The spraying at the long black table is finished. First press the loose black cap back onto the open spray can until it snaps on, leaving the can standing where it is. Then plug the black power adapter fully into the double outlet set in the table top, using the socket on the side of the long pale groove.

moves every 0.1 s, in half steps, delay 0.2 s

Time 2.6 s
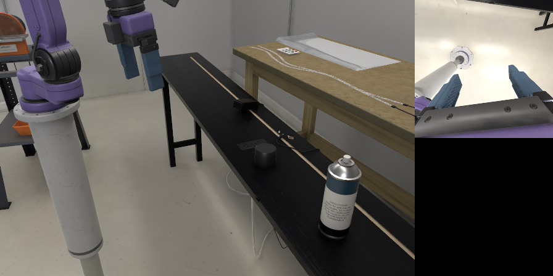C528 R466558418510600502559496419094e406482452

hold
R502500500
R506504499498496498500
R516508499498490498500
R527514499497482495500
R538522501495476493500
R548528502493470493500
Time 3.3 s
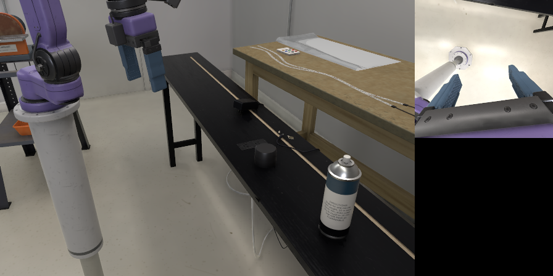C528 R468559418511599502561495421094e407482451

R558532504492464490500
R565538510490458488500
R571544515488454486500
R576548520484450485500e553506475
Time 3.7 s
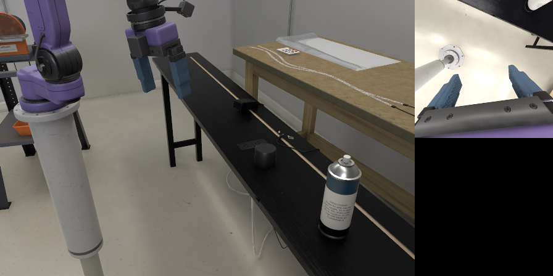C528 R480566419517598500580486441094e417482446

R579552526482446485500
R580558532480442484500
R580562541478440484500
R577564548476438484500
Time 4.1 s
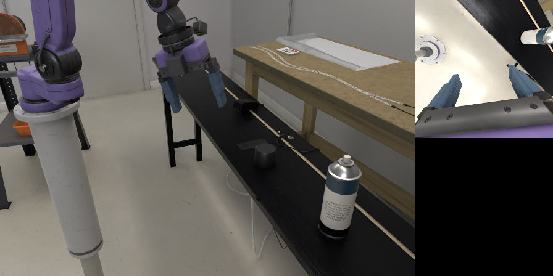C528 R495576423527596498593473473094e427483443

R569566555475438483500
R563568560473438483500
R556568565471438483500
R547564567471440483500
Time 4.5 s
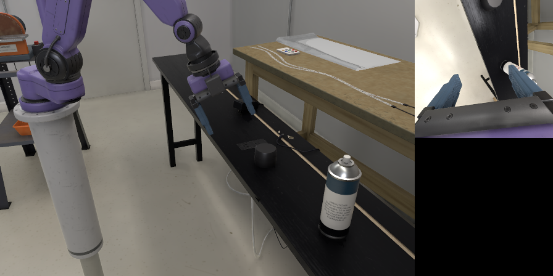C528 R512590433540592497589462523094e444488443

R538562570469442482500e561546531
R529560566469444482500e553550532
R519558562469448482500e548550537
R511552563469452482500e544548540
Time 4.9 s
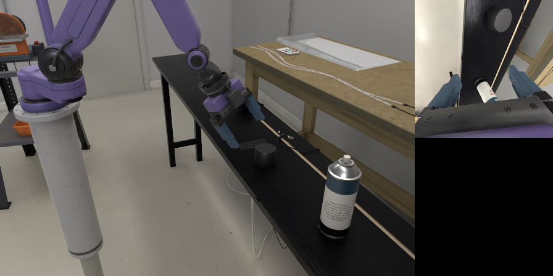C528 R523607450555584498558464573094e462501451

R506546556470456485500e535546541
R501542551472458487500e530544538
R498536546474464487500e524542537
R495530540478470488500e516536533
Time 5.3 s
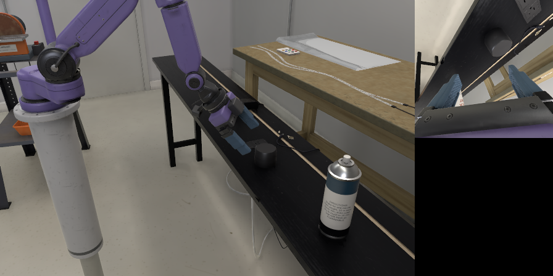C528 R526618463565576501523479595094e471511460

R492524531482474489500
R493518525483478491500
R494514521487484494500
R496510511492490497500
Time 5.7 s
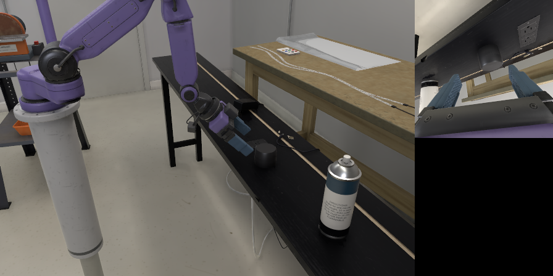C528 R524624471571570504501493600094e474517465

R497504506
hold
hold
hold
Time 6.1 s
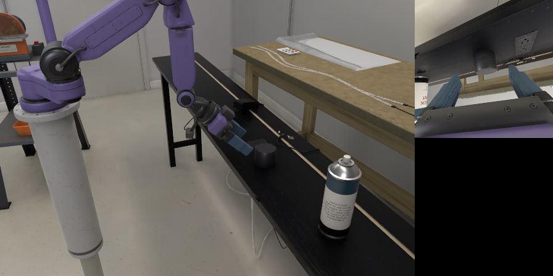C528 R523626474573568506492500600094e475520468

R506504499
R516510501500500500495
R530518503
R542524505500500498491
R552534505
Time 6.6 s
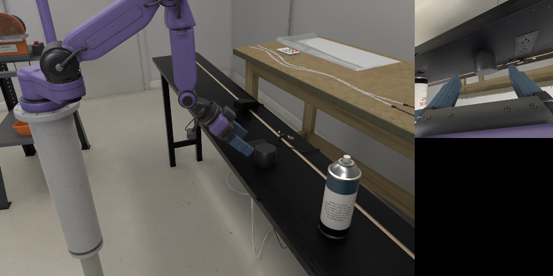C528 R525627474573568506492500600094e476521468

R558540504500500500490
R552540505
R540536503
R526526503
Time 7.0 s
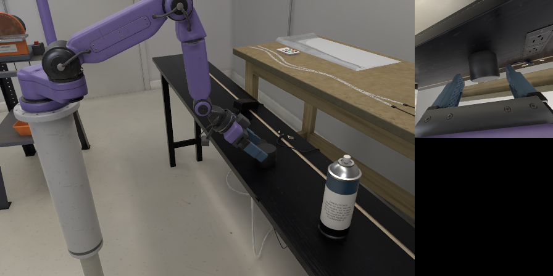C528 R538636476573568506492500600084e482532468

R516514501
hold
R502502500
hold
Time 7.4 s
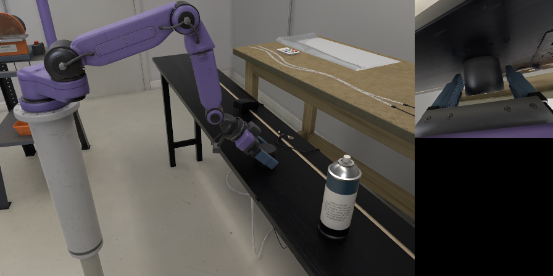C528 R543640476573568506492500600084e484537468

hold
R498500500500500500460
R498500500500500500460
R500500500500500500460
hold
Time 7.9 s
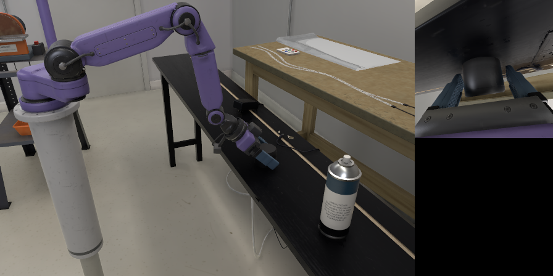C528 R543641476573568506492500600084e484537468

hold
R500500500500500500460
R500498500500500500490
R500488500500500500490
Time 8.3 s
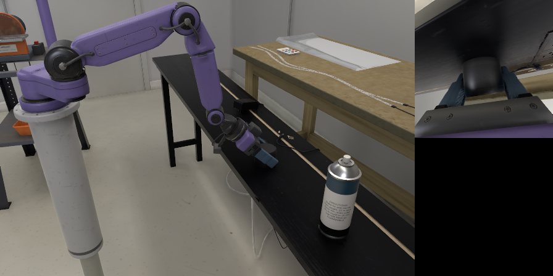C528 R543641476573568506492500600066e484537468

R500476500500500500490
R500452500
R500430500
R500410500
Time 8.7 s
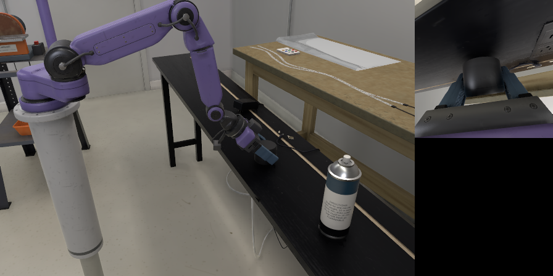C528 R543637476573568506492500600066e484534468

R500398500
R500396500
R502396500
R502396498
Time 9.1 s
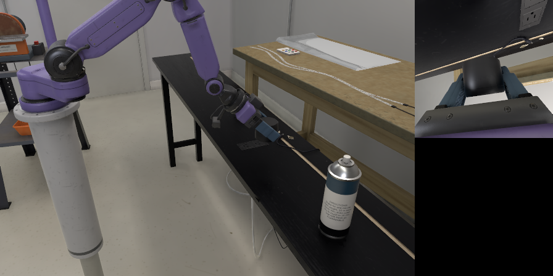C528 R543616476573568506492500600066e477518466

R503398492
R511408472
R522426447
R530456422
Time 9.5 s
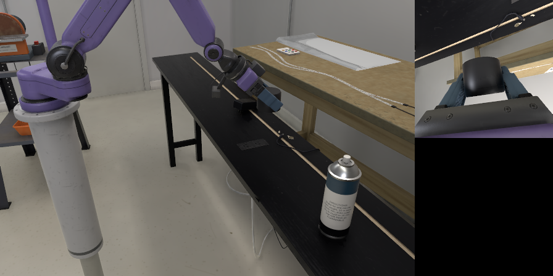C528 R543593475573568506492500600066e465501463

R533484415
R525498437
R515502464
R508502475500498500500
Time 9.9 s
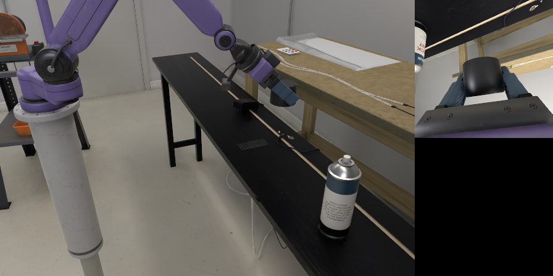C528 R550585458573568506493500600066e460499452

R508502477
R510502475e504506487
R510500475e519490497
R508500477e521486498
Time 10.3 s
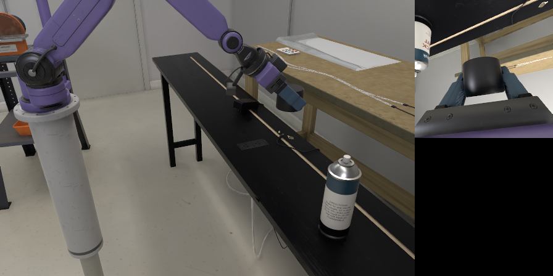C528 R552585453573568506492500600066e458504446

R508502477
R514502466
R521502451
R523504441
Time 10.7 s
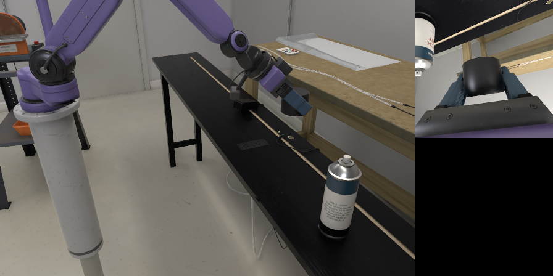C528 R554586447573568506491500600066e462502445

R526504432
R531506416
R537508405
R538508399500498500500
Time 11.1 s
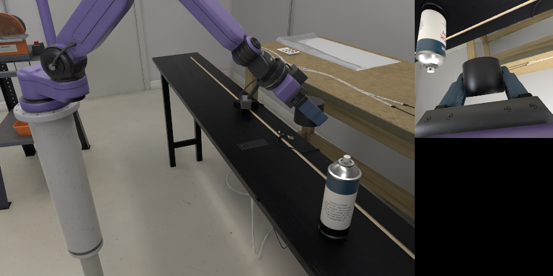C528 R560587433573568507491500600066e467504441

R535506405
R529506416
R524504435
R516502456
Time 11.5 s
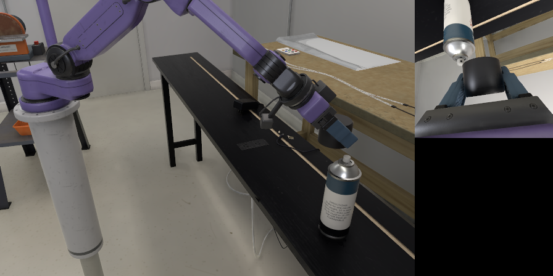C528 R568588412573568508490499600066e473513431

R510502477
R504500491
hold
hold
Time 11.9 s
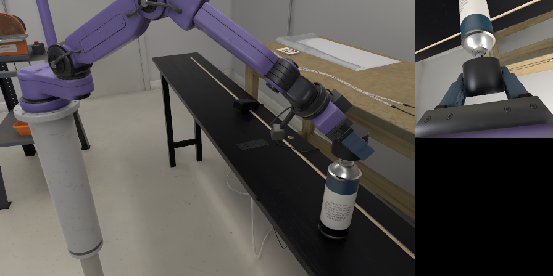C528 R572589404573568507490500600066e476520426

hold
R502506502498500500500
R501514504
R501522504
R500528500
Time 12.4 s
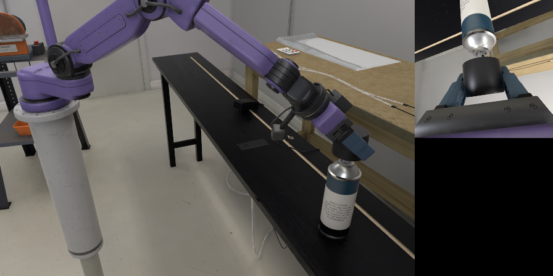C528 R572589403573568507490500600066e476521426

R500530500
R500528500
R500524500
R500520500
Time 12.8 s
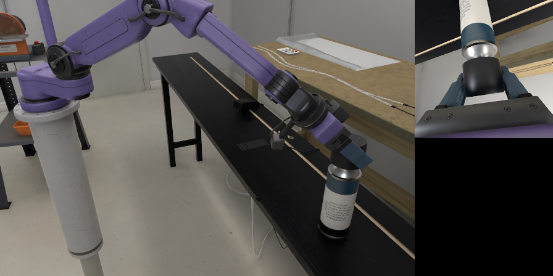C528 R572596404573568507490501600066e477524425

R500516500
R500514500
R498514500500500502500
R498518502
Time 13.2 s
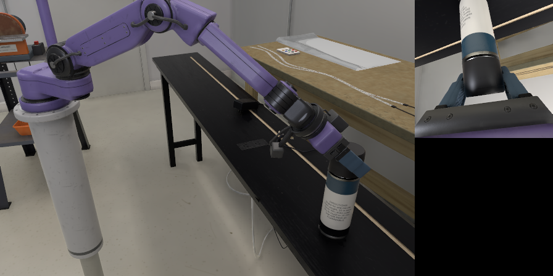C528 R572600404573568507490501600066e478526425

R496524501
R496528501499500504500
hold
hold
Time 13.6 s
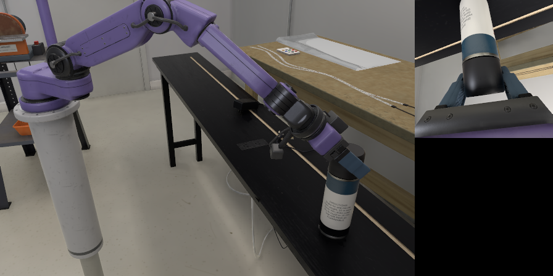C528 R572600404574567507490501600066e478526425

R498516500
R500506500500498502500
R502502500
R502498500
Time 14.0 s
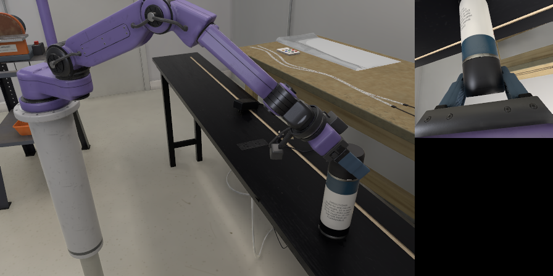C528 R572600404573568507490500600066e478526425

hold
hold
hold
hold
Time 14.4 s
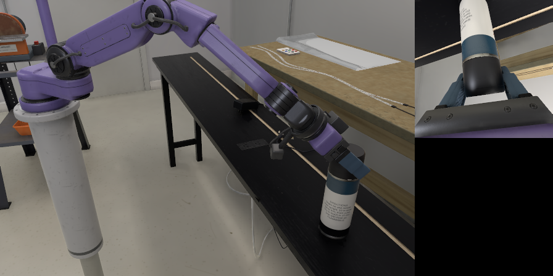C528 R572600404573568507490500599066e478527425

R500496500
hold
hold
hold
R500498500
R500500500500500500524
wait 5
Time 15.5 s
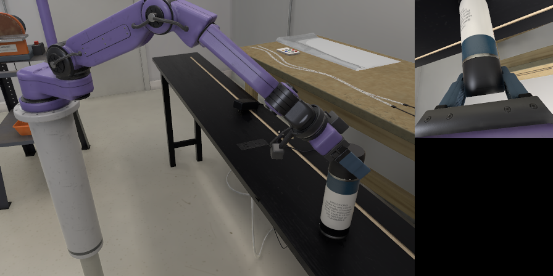C528 R572600404573568507490500599077e478527425

R498500502
R490496500
R476490498
R453484500
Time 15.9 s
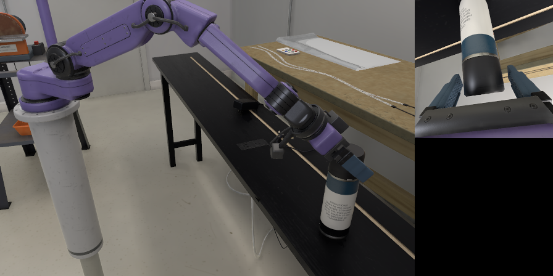C528 R572600404573568507490500599090e478526425

R435476509500498500500
R429478534498494500500e452436506
R432484563498492502497
R446496586498490502500
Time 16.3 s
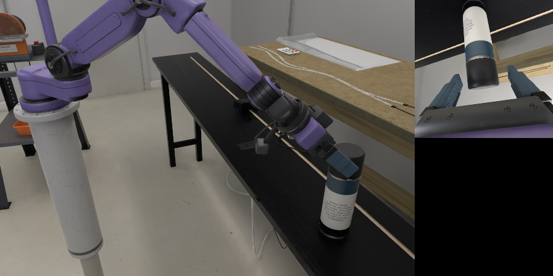C528 R562596404573568508489500599090e472517424

R466508600498490502500
R477514606496488501500
R479514608496488501500
R477512606498488502500
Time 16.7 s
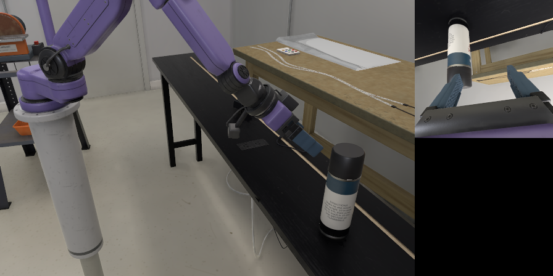C528 R550595422572569511483502598087e466506431

R480512604497488504497
R479512606496490501500
R479512606496490501500
R480512604498488502500
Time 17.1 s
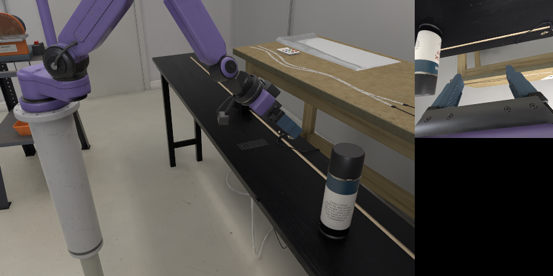C528 R545598448569570516473505596084e467502447

R480514604498488502500
R477514606498490502500
R477512606498490502497
R480510604496488501500
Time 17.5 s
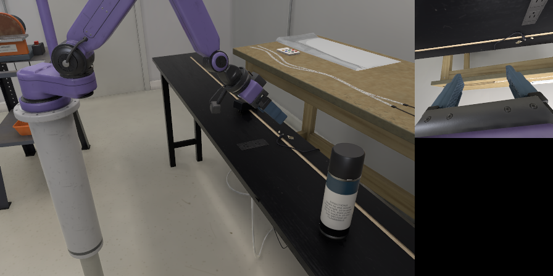C528 R540600469568571519466507594084e469501458

R480512604496488501496
R480512604498490502500
R478512604498490502500
R478514604498488502500
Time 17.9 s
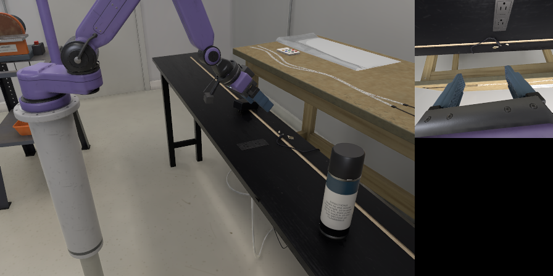C528 R535603492565572523458509590080e469501473

R478514604496488501497
R478512604496490501500
R480512604498490502500
R480516604498490502500
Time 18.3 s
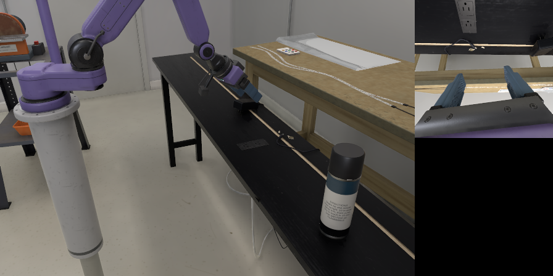C528 R530606516562574526451511586077e469502490

R476522601498488502500
R476530599498488500500
R477540593498490500500
R478544579498490502500
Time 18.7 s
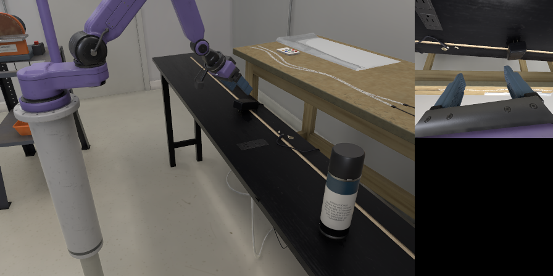C528 R525610539559575529444513582077e467506506

R481544564498492500500
R486534542498494500500
R492520525
R496510509
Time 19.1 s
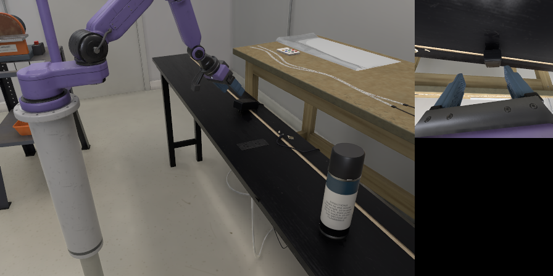C528 R519620558557576532438514577077e466516522

hold
hold
hold
hold
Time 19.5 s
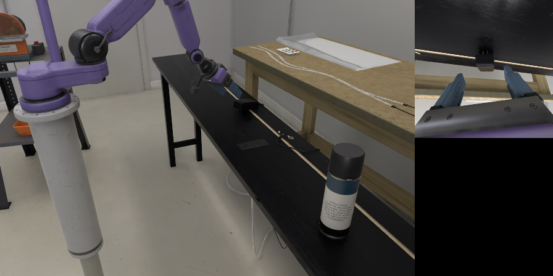C528 R518622560557576532437515576077e466517524

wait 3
R508506503504500503497
R516514511505502505493
R531524522509502508500
R541534530514502511496
R543544530512504510500
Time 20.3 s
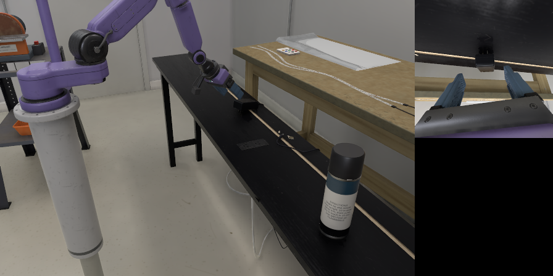C528 R520624561555576534437512577072e468519523

R539546529509502508500
R527536521
R515522509
R505510505
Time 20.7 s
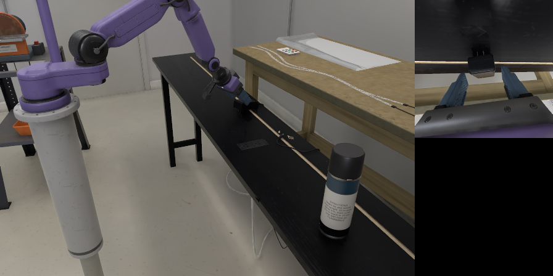C528 R530634568550577539438500579068e475533523

hold
hold
hold
R500500500500500500460
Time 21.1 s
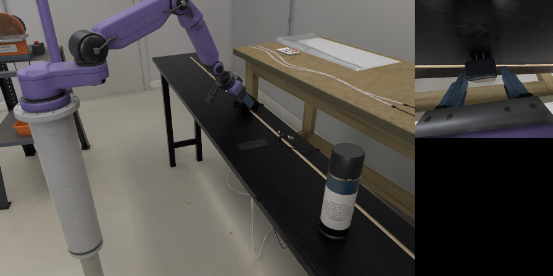C528 R531636569550577540438500579068e475535523

R500500500500500500460
R500500500500500500460
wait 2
R500500500500500500490
R500494500500500500490
R500484500500500500490
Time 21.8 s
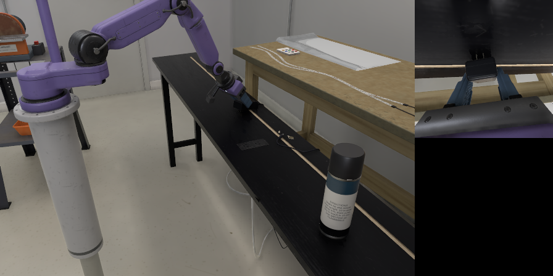C528 R531636569550577540438500579048e475535523

R501466494500502500500
R502446486500504500500
R506440465500508500500
R512452435500516500500
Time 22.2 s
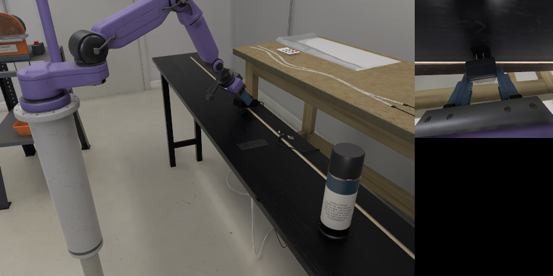C528 R531632569550577539439500579048e474531523

R514474409500522500500
R516498401500524502500
R516512397500524502500
R516516397500524500500
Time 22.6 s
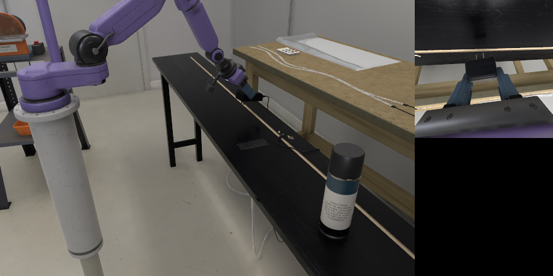C528 R533622555554577533448500585048e474520516

R516520401498522500500
R515528415498516502500
R515534429500510502500
R516538444
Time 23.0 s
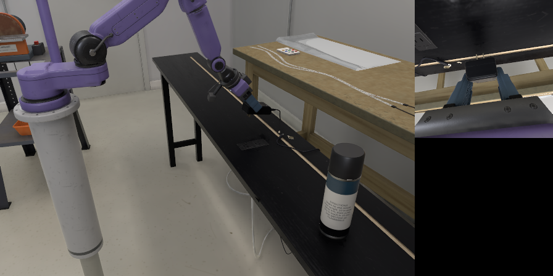C528 R538626530559578522465500594048e480521504

R514536456
R512524457
R513512460
R513504462
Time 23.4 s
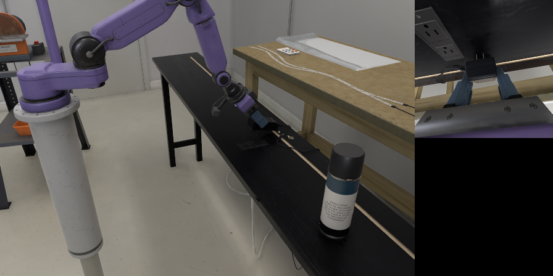C528 R541633519559578520468500595048e484526498

R511500463
R511500463
R510500465500502498500
R507498473
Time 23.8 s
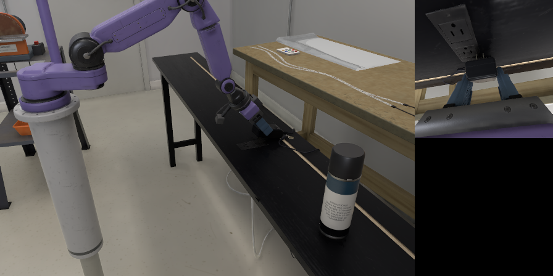C528 R544635511559578520468500595048e486528491

R501498484501500494500
R495496493502500490500e496504489
R492496501502500490500
R491496503504500491500
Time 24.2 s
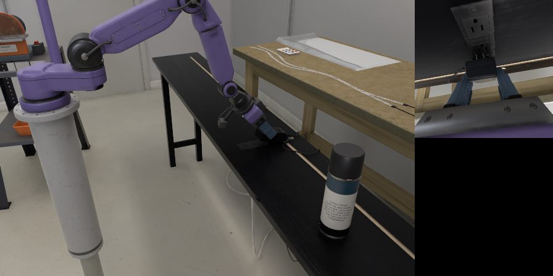C528 R545635505561577521468500595048e487528487

R491496505504500489500
R491496503504500489500
R491496503504500489500
R491496503504500489500
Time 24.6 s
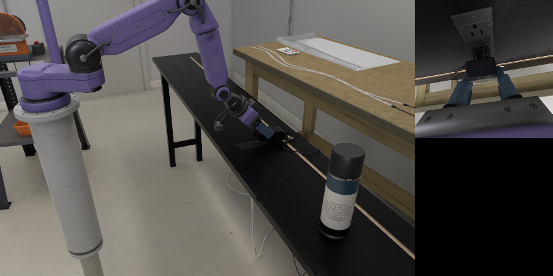C528 R543634505567571522468500595048e487529486

R489496502504500491500
R492496501501500492500
R496498501501500494500
hold
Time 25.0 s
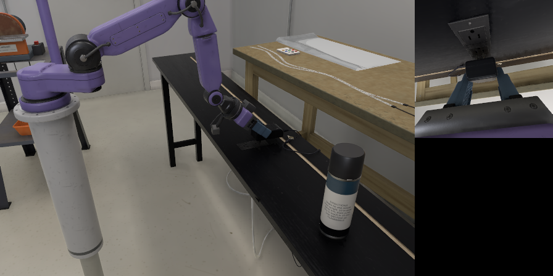C528 R541633506573564525468500595048e487531487

R500498500
hold
hold
hold
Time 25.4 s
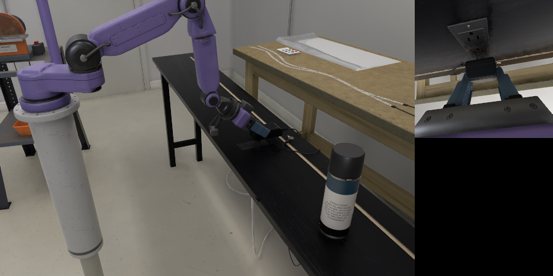C528 R541633506574562525468500595048e487531488

hold
hold
hold
hold
